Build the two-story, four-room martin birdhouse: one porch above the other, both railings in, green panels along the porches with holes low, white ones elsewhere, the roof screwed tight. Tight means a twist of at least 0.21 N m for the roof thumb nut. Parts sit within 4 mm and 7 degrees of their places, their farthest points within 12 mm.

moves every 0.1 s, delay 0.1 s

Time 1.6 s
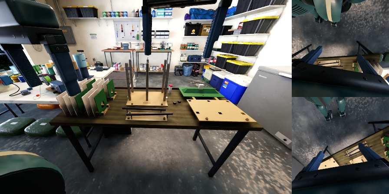C531 R515509306500600500406500534110e557477248 L451524295501600500406501534110e393490253 E519531

hold
R500497500 L500497500
R500490500e500491500 L500490500e500491500
R500482500e500482500 L500482500e500482500
R500476500e500477500 L500476500e500477500
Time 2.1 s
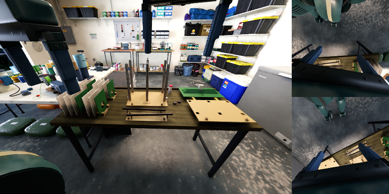C531 R515508306500600500406500534110e556477248 L451523295501600500406501534110e393489252 E519531

R500475500e499478501 L500475500e501477500
R500476500e499478501 L500475500e501477500
R500480500e501478500 L500480500e500479500
R500488500e502481499 L500488500e498483500
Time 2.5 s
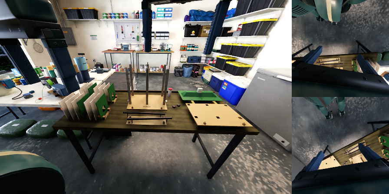C531 R515508306500600500406500534110e556477248 L451522295501600500406501534110e393489252 E519531

hold
hold
hold
hold
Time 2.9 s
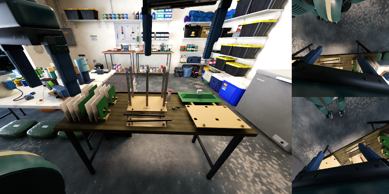C531 R515509306500600500406500534110e557477247 L451524295501600500406501534110e393490252 E519531

hold
hold
L500500500
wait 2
B502500500
B508502499
B518504498
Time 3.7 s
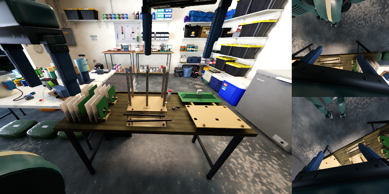C531 R515509306500600500406500534110e557477248 L451524295501600500406501534110e393490253 E519531

B528505496
B537507495
B545509495
B552510494
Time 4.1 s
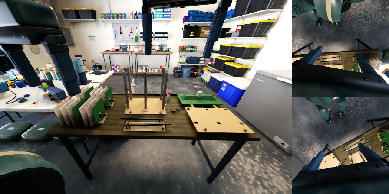C531 R515509306500600500406499534110e557477248 L451524295501600500406501534110e393490253 E519531

B558511493
B563512492
B567512492
B569513492
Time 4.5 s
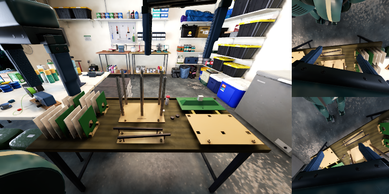C531 R515509306500600500406500534110e557477248 L451524295501600500406501534110e393490253 E519531

B570513492
B570513491
B569513491
B566513492
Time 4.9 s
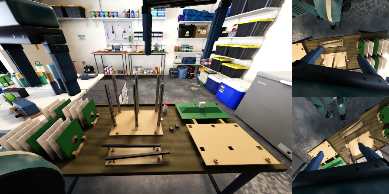C531 R515509306500600500406500534110e557477247 L451524295501600500406501534110e393490252 E519531

B562512493
B556510493
B549509494
B542508495
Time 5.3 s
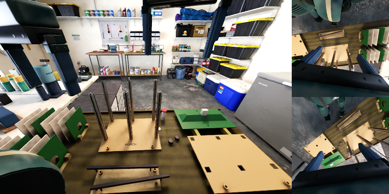C531 R515509306500600500406500534110e557477247 L451524295501600500406501534110e393490252 E519531

B534507496
B526505497
B516503498
hold
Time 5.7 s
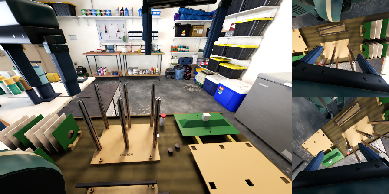C531 R515509306500600500406500534110e557477247 L451524295501600500406501534110e393490252 E519531

hold
hold
hold
hold
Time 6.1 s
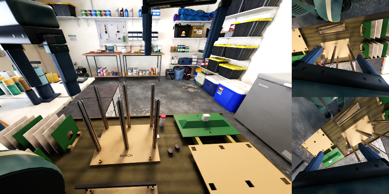C531 R515509306500600500406500534110e557477248 L451524295501600500406501534110e393490253 E519531

hold
hold
hold
hold
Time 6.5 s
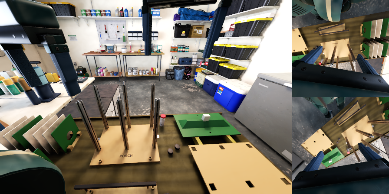C531 R515509306500600500406500534110e557477248 L451524295501600500406501534110e393490253 E519531

hold
hold
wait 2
L498499502501497499500
L493498505502493498500
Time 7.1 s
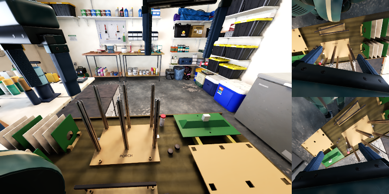C531 R515509306500600500406500534110e557477247 L451524296501600501405501533110e392490252 E519531

L488497509502487497500
L483496513503482496500
L478495516504477495500
L473495518504473493500e485517494
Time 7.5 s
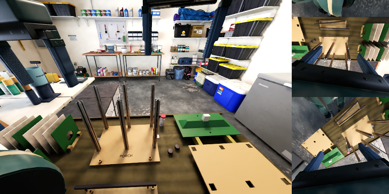C531 R515509306500600500406499534110e557477247 L444522301506600506401506508110e389493250 E519531

L467497520503468492500e483521495
L461499522503464491500e482523495
L456502522502460490500e482525494
L453506523500457488500e482528495
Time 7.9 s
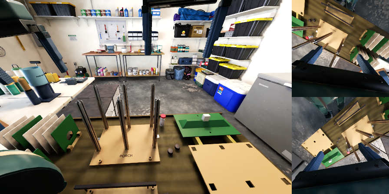C531 R515509306500600500406499534110e557477247 L429521310515598515411520459110e382503248 E519531

L450512523498455487500e483530498
L448518524496454487500e483532500
L448524523494453487500e484534503
L450530523492452487500e486535506
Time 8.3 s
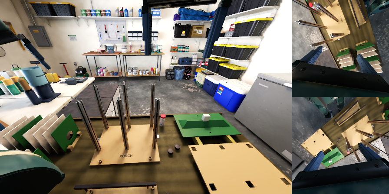C531 R515509306500600500406499534110e557477247 L407528320522595521460529413110e374517248 E519531

L453536523490452488500e488535509
L457540523488453489500e490534513
L462543522487455491500e493530514
L468544521486456493500e495528517
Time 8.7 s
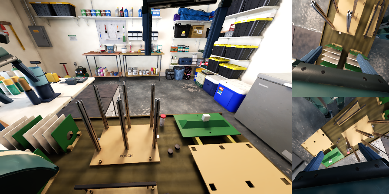C531 R515509306500600500406499534110e557477247 L389545329524595521528514405110e370530253 E519531

L473544521486458495500e497525520
L477542521486460497500e499522523
L481540519487462499500e500520522
L485536517488465501500e501516521
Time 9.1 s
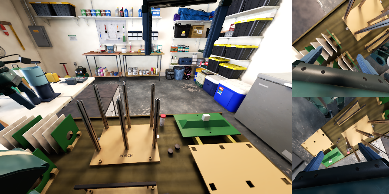C531 R515509306500600500406500534110e557477247 L379562338520597514577494436110e370540262 E519531

L487531516489468503500e502512521
L489527515490471504500e503509520
L491522513492474505500e503506518
L492518511494477506500e503505515
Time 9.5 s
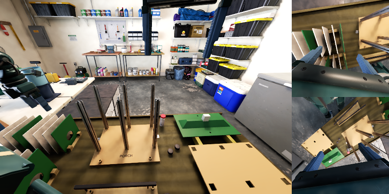C531 R515509306500600500406500534110e557477247 L375574344511599505596491475110e371544270 E519531

L493513509495480506500e503503514
L494509508496484506500e502502512
L495507506497488505500e502501509
L497505504498492503500e501500506
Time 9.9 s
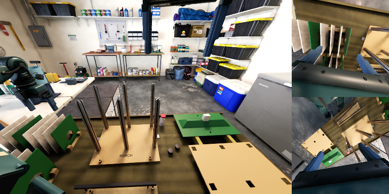C531 R515508306500600500406500534110e556477248 L372578348502600501600498500110e373545275 E519531

L498502502499495502500e500500503
hold
L500500500
hold
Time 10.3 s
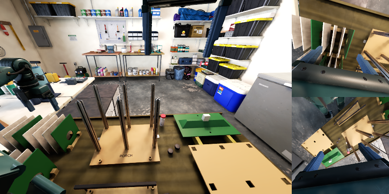C531 R515509306500600500406500534110e557477248 L372579348500600500600500504110e373545276 E519531

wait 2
R500503501500501499500
R499509502499504498500
R498517503498507497500e502504509
R498523504497510497500e504507514
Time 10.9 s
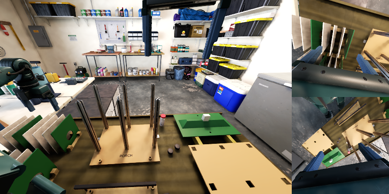C531 R515511306502600499407502537110e556478249 L372579348500600500600500504110e373545276 E519531

R498529505497512496500e504509517
R497535505497514494500e502512520
R495540503497516493500e502515522
R493544502498517492500e502517524
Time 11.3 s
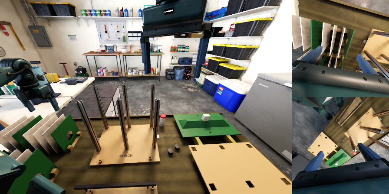C531 R514524308508599494416510554110e558483257 L372579348500600500600500504110e373545276 E519531

R491546500499518492500e502520525
R489547498501518493500e502522526
R488548495502518493500e503525525
R485547492504518494500e502527525
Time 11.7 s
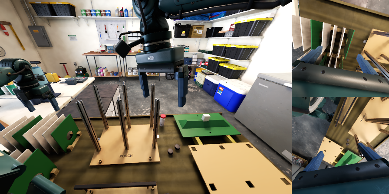C531 R510544308517598490434519573110e559492268 L372580348500600500600500504110e373545276 E519531

R483545489505518496500e502529524
R480541488506518498500e501530523
R479537486506517500500e501530521
R478533484506517502500e500530519
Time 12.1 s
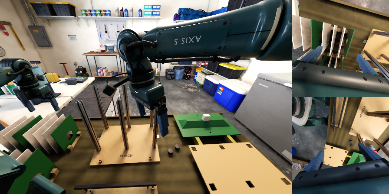C531 R503562304520598492456516589110e559504277 L372579348500600500600500504110e373545276 E519531

R477529483506516504500e500530516
R477524483506516506500e500528514
R478520483505515507500e500526512
R479515484504513507500e499524510
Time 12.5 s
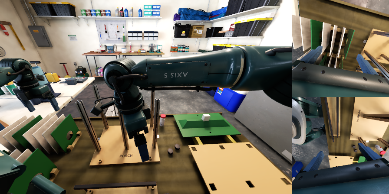C531 R493574297513599497477506597110e559516284 L372579348500600500600500504110e373545276 E519531

R481512485503511507500e498522508
R484508488502510506500e499518506
R488505490501508505500e499515505
R491503493501506504500e500510503
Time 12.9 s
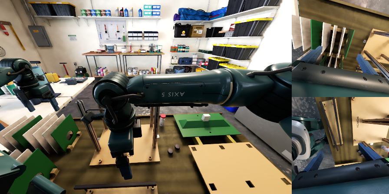C531 R485579291503600500493501600110e558524286 L372579348500600500600500504110e373545276 E519531

R495502496500504503500e500507502
R498501498
R500500500500500500500
hold
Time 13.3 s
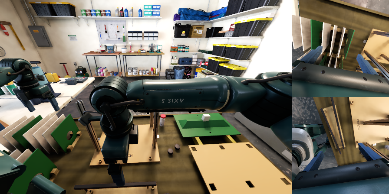C531 R484579290500600500497500600110e558526287 L372579348500600500600500504110e373545276 E519531

hold
R500491500500500500460 L500492500501500500460
R500487500500500500460 L500485501502500500460
R500503500500500500460 L501492503506500500460
R500527500500500500460e500504501 L501507505510499500460e495506485
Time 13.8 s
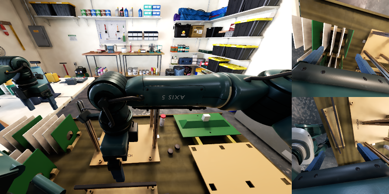C531 R483576290500600500497500600093e558525287 L372576349500600502600500504092e373545275 E519531

R499546501500500500460e499521505 L500519507514499501460
R499553501500500500460 L500525508516500501460
R500557500500500500460 L501528507517500500460
R500557501501500500462 L502528507516500500460
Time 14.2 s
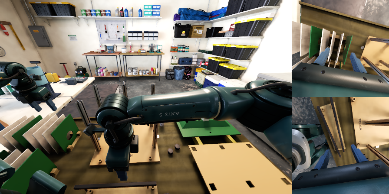C531 R483595290500600500497500600057e557534289 L372584351499598522600500505056e370547264 E519531

R500554501 L501526505511500500468
R500549501 L500523502505500500500
R500539501 L500514501
R500528500
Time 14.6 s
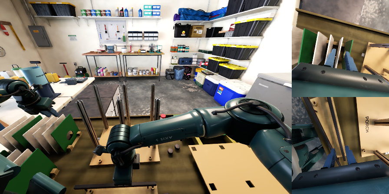C531 R484617290501600500497500600023e555544290 L372594353499594535600500505020e369548259 E519531

R500514500
hold
R500500500
hold
R500502500
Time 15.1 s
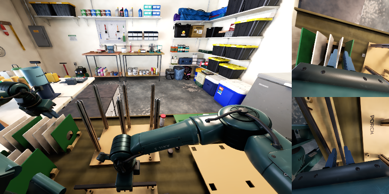C531 R483623290500600501497499600023e555546290 L372594353499594535600499506020e369548259 E519531

R500511500499500500500
R500522499
R500526499
R500523500
